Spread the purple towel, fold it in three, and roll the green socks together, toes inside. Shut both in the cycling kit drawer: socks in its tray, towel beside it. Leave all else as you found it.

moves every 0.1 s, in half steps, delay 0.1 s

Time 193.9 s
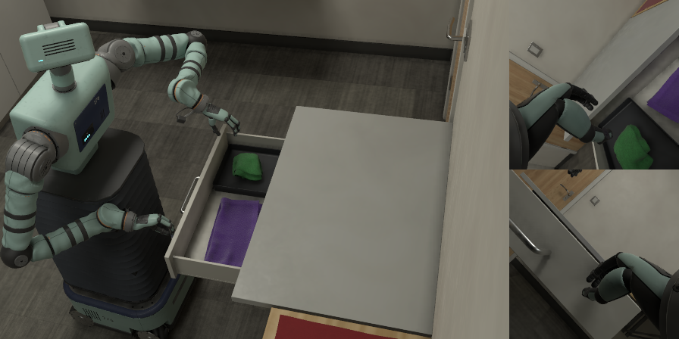C547 R390904561560579494579439492010t512528604i518551605m503550605e285869523 L439859625519598496405520524048t513491604i518430605m504431605e412827708

R542508489m500501500
R568506481m500508503
R593506475m500510503e584514484
R605504472m500512504e595510482
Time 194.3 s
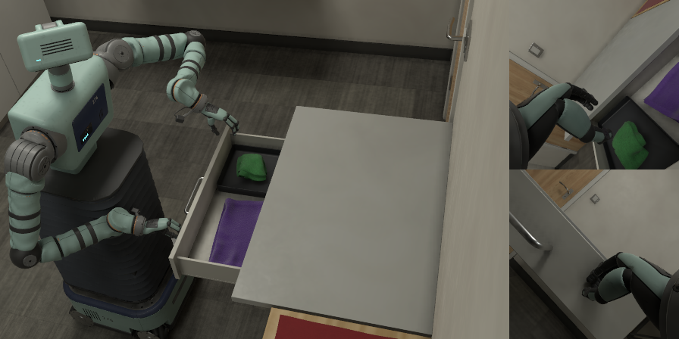C547 R398906559561579493578438492006t512528604i518551605m504543602e293871524 L438859625520598496405520524048t513491604i518430605m504431605e412827707

R609502472m500513504e596504486
R609500472m500514505e599498489
R608498474m499515505e598494491
R606498473m499516505e597490493 L500498500
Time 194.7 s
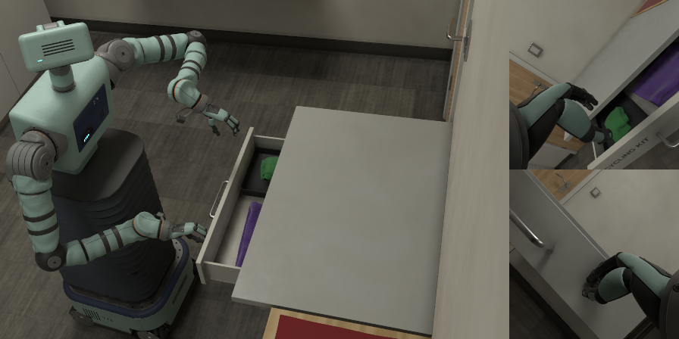C547 R420907553561579493578439492007t512528604i518551605m504544603e312873522 L439859625519598496405520524048t513491604i518430605m504431605e412827707

R604496474m499517505e594484498
R586496478m500518505e578484501
R565496484m500519505
R548494489m500520505
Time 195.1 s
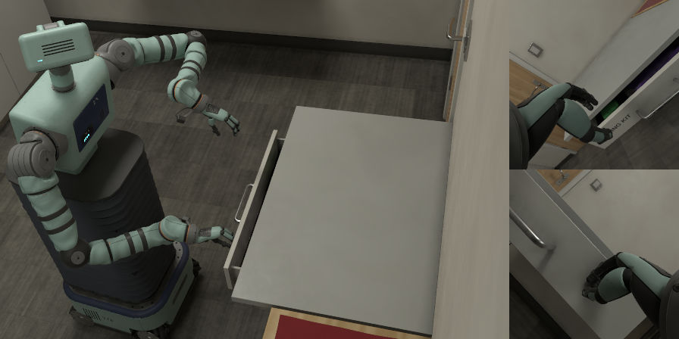C547 R440908548561579493579439491008t512528604i518551605m503546603e330871522 L439859625519598496405520524048t513491604i518430605m504431605e412827707

R541494493m500520505
R536494493m500521505
R534494495m500522505
R524494498
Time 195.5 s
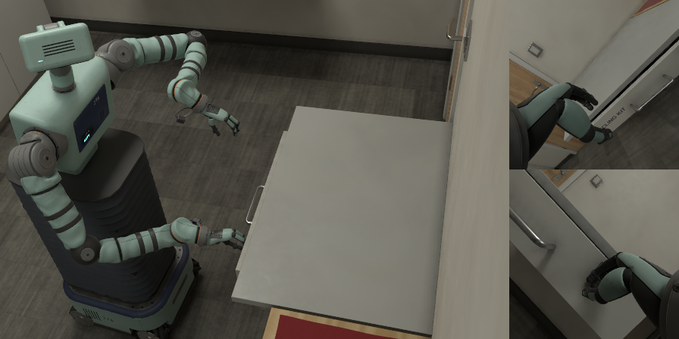C547 R448908545560579493579439491008t512528604i518551605m504546604e337869523 L439859625519598496405520524048t513491604i518430605m504431605e412827707

Rm500523505
R508494503m500523505
Rm500524505
Rm500524505
Rm500524505
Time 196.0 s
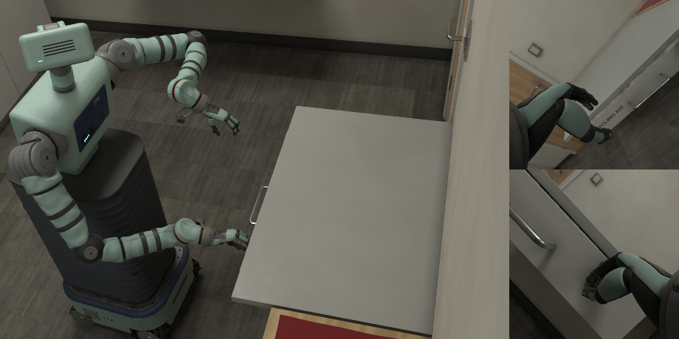C547 R450908545560580493579439491009t512528604i518551605m504548605e339869523 L439859625519598496405520524048t513491604i518430605m504431605e412827707

R510494501m500524504
R512494502m500524504
R512494502m500524504
hold
R511494499
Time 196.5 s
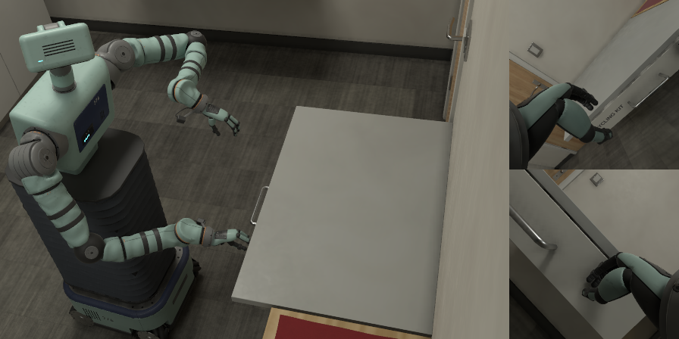C547 R451908545560580493579439491010t512528604i518551605m503551605e339869524 L439859625519598496405520524048t513491604i518430605m504431605e412827707

hold
R511494499
R511492499
R511492499
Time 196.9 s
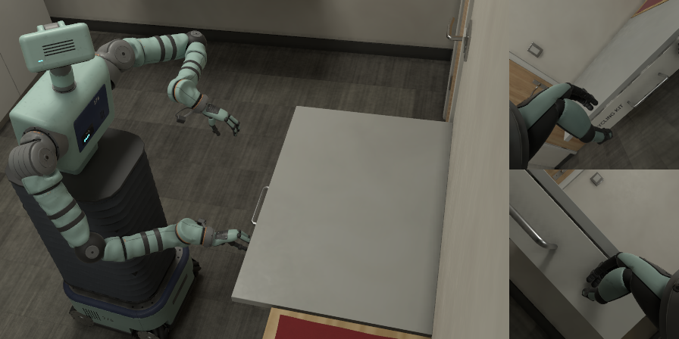C547 R451908545560580493579439491010t512528604i518551605m503551606e340868524 L439859625519598496405520524048t513491604i518430605m504431605e412827707

R511492499
R510492501
R510492501m500521504
R513492500
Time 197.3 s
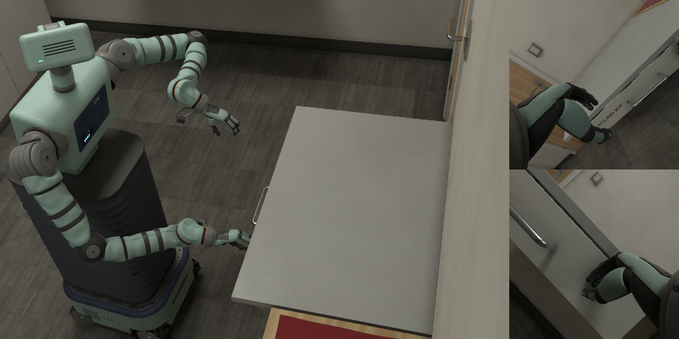C547 R452908545560580493579439491010t512528604i518551605m504551606e341868524 L439859625519598496405520524048t513491604i518430605m504431605e412827707

hold
R513494500
hold
R513496500
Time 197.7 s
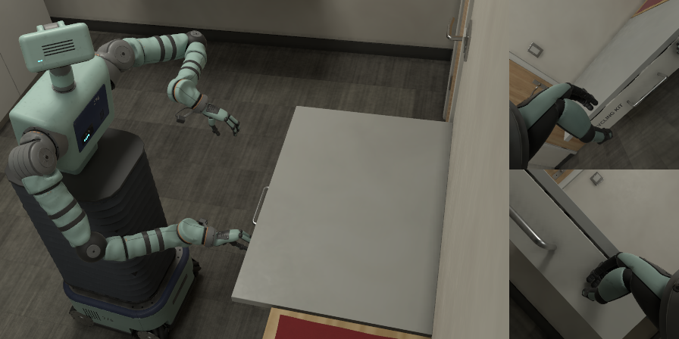C547 R453908545560579493579439491009t512528604i518551605m504549605e341868524 L439859625519598496405520524048t513491604i518430605m504431605e412827707

R515496499m499524504
R500498500500500500500
R499498502m499526504
R506494500499498502500
